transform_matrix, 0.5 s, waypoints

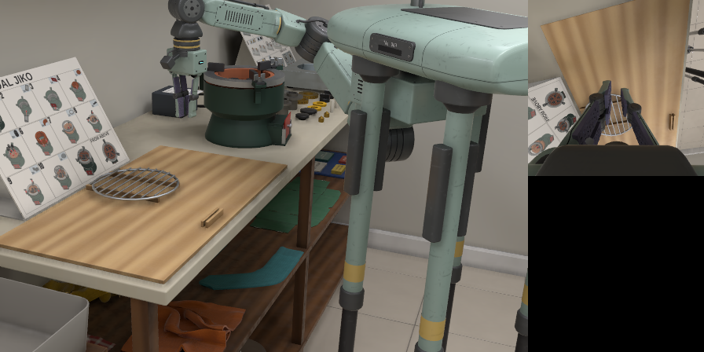R 573 330 172, 0 -1 -100, -87 -48 1, 15. Base. Camera -941 945 606, 82 -45 -35, -47 -88 3
matrix: 0.485 -0.875 -0.004 0.573 -0.875 -0.485 -0.006 0.330 0.004 0.006 -1.000 0.172; gripper: 0.015
base: 0.000 0.000 0.000

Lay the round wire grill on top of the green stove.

matrix: 0.652 -0.758 0.000 0.506 -0.758 -0.652 -0.004 0.489 0.003 0.003 -1.000 0.089
